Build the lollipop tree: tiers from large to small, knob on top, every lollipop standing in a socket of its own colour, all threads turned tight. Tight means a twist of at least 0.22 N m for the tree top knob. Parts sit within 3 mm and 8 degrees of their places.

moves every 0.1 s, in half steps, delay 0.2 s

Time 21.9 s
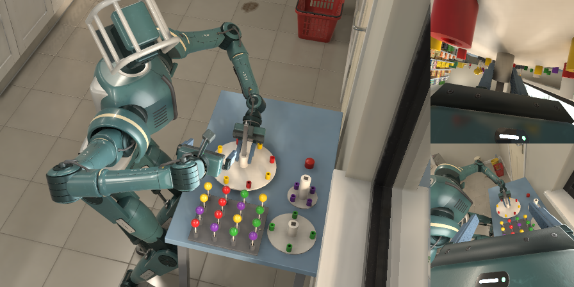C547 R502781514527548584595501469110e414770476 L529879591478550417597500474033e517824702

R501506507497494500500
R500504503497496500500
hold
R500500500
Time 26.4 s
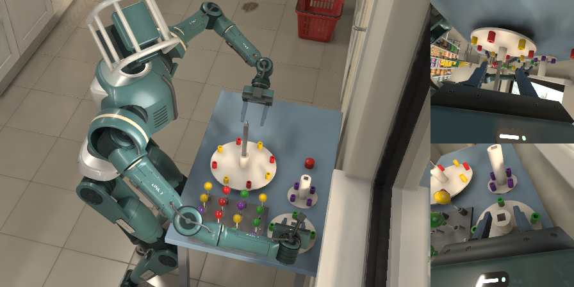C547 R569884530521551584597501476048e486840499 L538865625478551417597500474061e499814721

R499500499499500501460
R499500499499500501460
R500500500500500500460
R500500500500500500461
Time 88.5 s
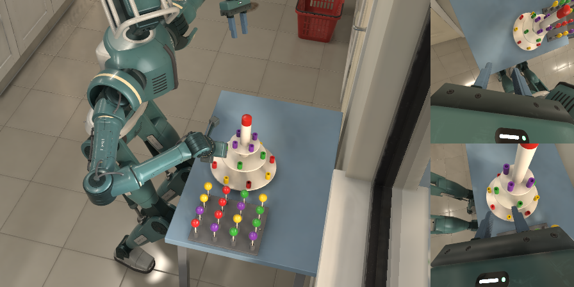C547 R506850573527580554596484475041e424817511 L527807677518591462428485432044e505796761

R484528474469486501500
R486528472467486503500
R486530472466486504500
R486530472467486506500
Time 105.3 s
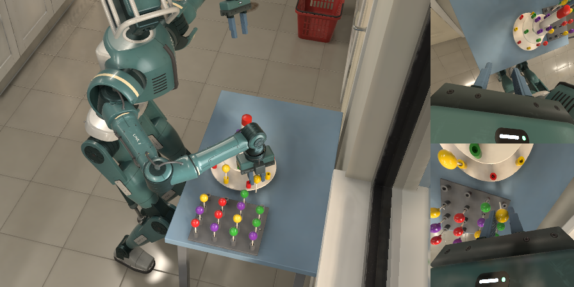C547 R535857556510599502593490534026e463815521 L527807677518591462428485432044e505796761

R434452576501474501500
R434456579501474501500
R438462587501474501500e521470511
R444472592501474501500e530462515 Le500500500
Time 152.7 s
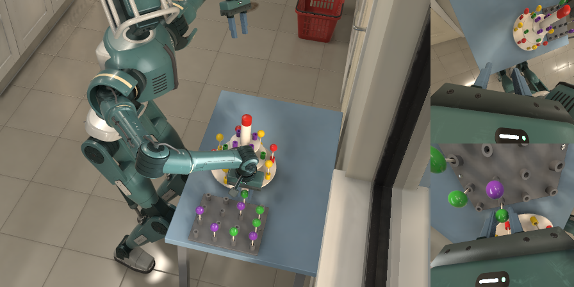C547 R529876550502599512403499525026e461797519 L527807677518591462428486432044e506797760

R500450503
R498436507
R498426521
R495422542
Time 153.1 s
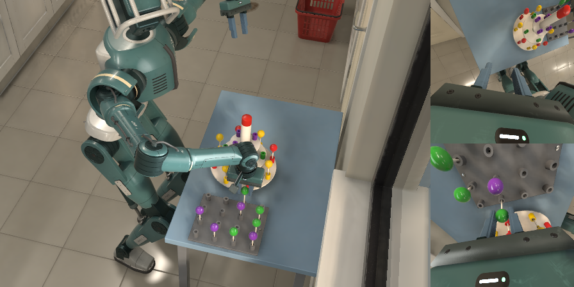C547 R529868550502599512403499525026e459793519 L527807677518591462428486432044e506797760

R492432565
R490446577e518462519
R488460579
R488474570
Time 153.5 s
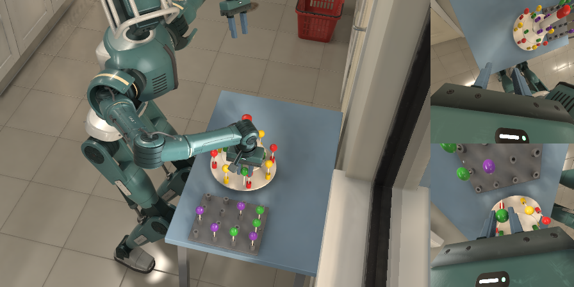C547 R528853561502599512403499525026e461785521 L527807677518591462428486432044e506797760

R492486556
R495496542
R498508524
R500518508
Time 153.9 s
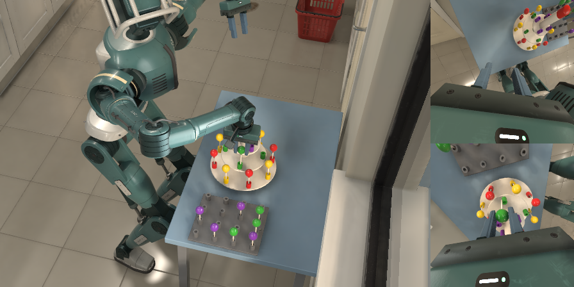C547 R526848575502599511403499525026e465781525 L527807677518591462428486432044e506797760

R500518500
hold
R500502500
hold
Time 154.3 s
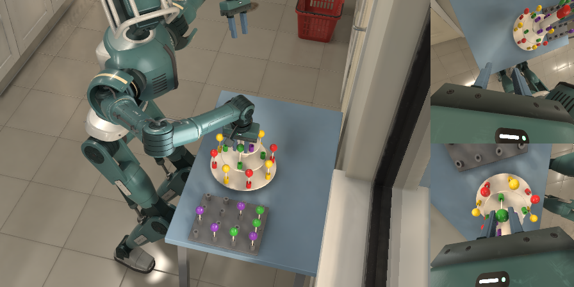C547 R526850577502599512403499525026e466782525 L527807677518591462428486432044e506797760

hold
R504504502500500506500
R507508505500500508500
R506512503500500506500
R503516500500500503500
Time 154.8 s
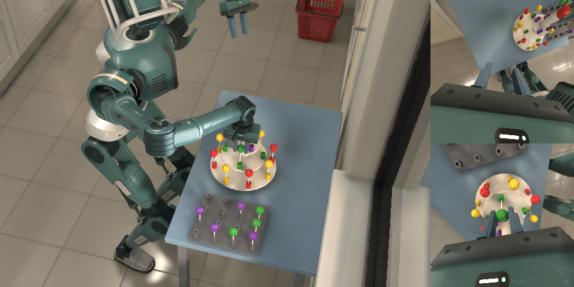C547 R526851577499599512403496525026e468783526 L527807677518591462428486432044e506797760

R501522499
R500524500
R500522500
R500518500
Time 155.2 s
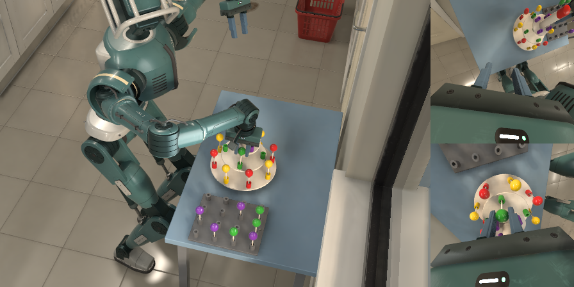C547 R527856577497599512403495525026e469785527 L527807677518591462428486432044e506797760

R500510500
hold
hold
R500502500500500500511
hold
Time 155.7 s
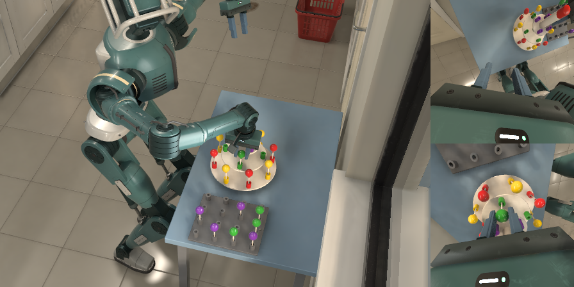C547 R526858577497599512403495525026e470786526 L527807677518591462428486432044e506797760

hold
hold
R500488500
R503470500
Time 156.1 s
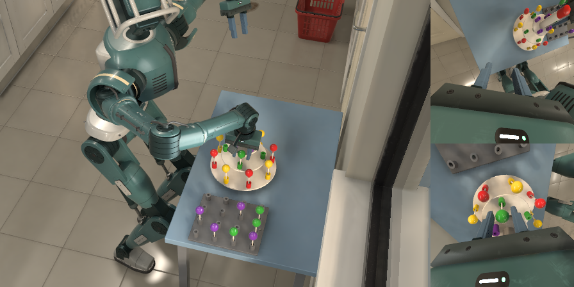C547 R526858577497599512403495525037e470786526 L527807677518591462428485432044e506797760

R504456499500498500500
R501456499500494500500
R505470487501490501500
R511488471501486501500
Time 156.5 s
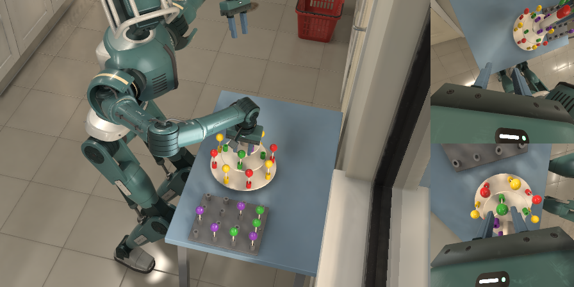C547 R527850577497599512403495523037e469783527 L527807677518591462428485432044e506797760

R516506453501480504504
R520518436503472506500
R523524430504466504500
R523528430504464504500
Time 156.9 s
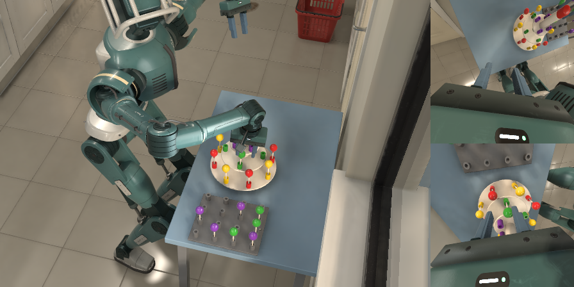C547 R530850568492599513401491508041e469786526 L527807677518591462428485432044e506797760

R521528434504464504500
R520528436507464505500
R520528436507464505500
R521530434507464505500
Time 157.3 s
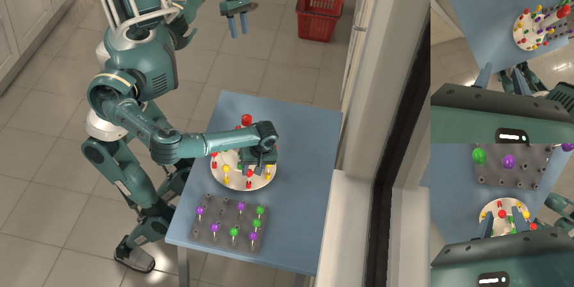C547 R535856553484598515403487480041e471792526 L527807677518591462428486432044e506797760

R521530437506468503500
R518528443506472503500
R515526451506476503500
R511526465504482502500
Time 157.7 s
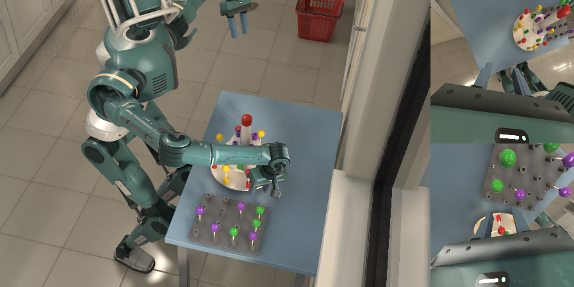C547 R539863539476596516411485457041e477798530 L527807677518591462428486432044e506797760

R505532479503488500500
R498542489501492499500
R496544493500496500500
R497538497
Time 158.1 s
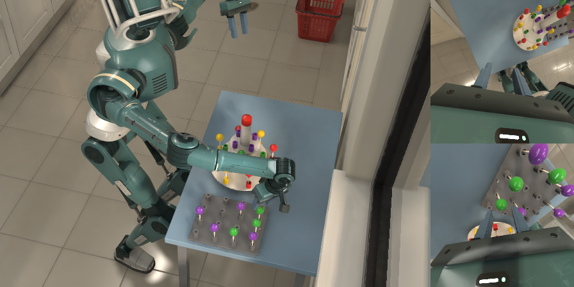C547 R540870534474595516416486447041e481804534 L527807677518591462428486432044e506797760

R500524500
hold
R500500500
hold
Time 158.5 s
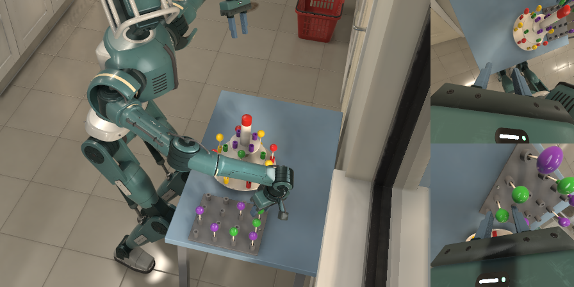C547 R540875533473595516417485447041e481807534 L527807677518591462428486432044e506797760

hold
R500500500500500500460
hold
hold
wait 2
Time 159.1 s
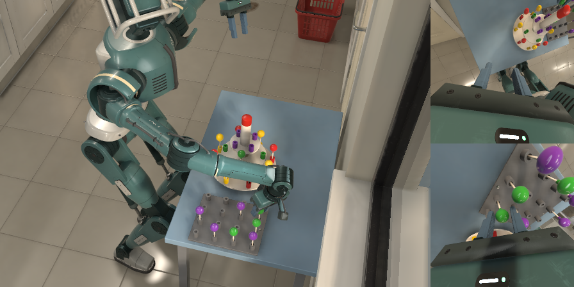C547 R540875533473595516417486447027e481807534 L527807677518591462428485432044e506797760

hold
R500488500
R500470500
R501456501
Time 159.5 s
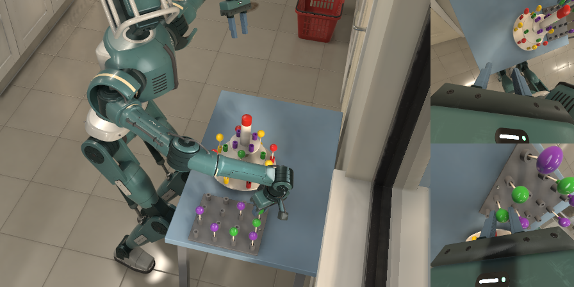C547 R539875533473595516417485447026e481806534 L527807677518591462428485432044e506797760

R501452507
R503450524
R505452553500500500500e499468501
R508454577e501464507
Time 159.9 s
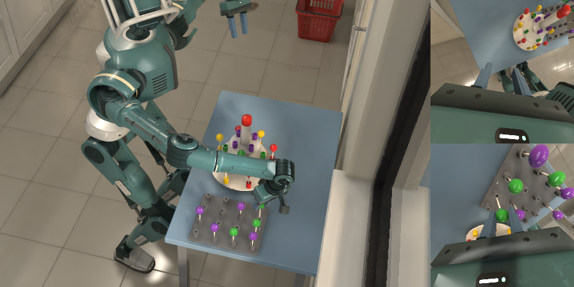C547 R540866535474595516417486447026e480801533 L527807677518591462428485432044e506797760

R509456590
R509456595
R510458600
R510460600
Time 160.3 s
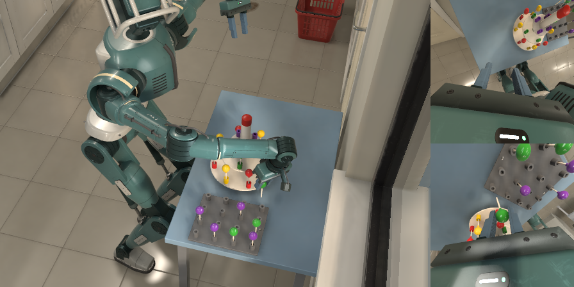C547 R542856552474595515416486447026e482794536 L527807677518591462428486432044e506797761

R510464600
R510472594
R509482587
R508494574
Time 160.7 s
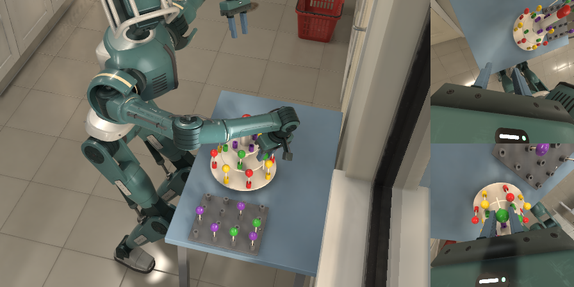C547 R544847573474595515416486447026e487790544 L527807677518591462428486432044e506797761

R506506554
R503516533
R501524513
R501522501
